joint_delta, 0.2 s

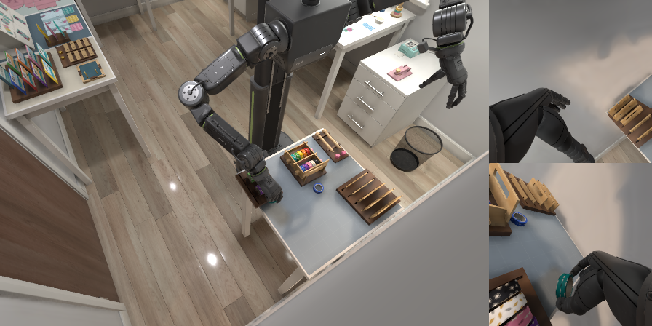R joints -14 70 -7 107 57 -33 3, 459 -400 78, 14 -5 -99, 94 33 11, 23, tips 13 15 104, 13 64 105, 5 37 53, -8 34 48, -18 34 44. L joints 133 29 -115 97 93 -67 66, 561 91 437, 0 0 -100, -100 0 0, 81, tips 13 10 103, 18 -89 104, 3 -90 105, -11 -90 102, -24 -88 86. Torso joints 780. Base. Camera 760 -721 986, -45 29 -84, 53 85 1

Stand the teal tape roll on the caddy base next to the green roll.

R297526686459912532291485t501516497i501485497m500500500r500500500l500500500 B500500500
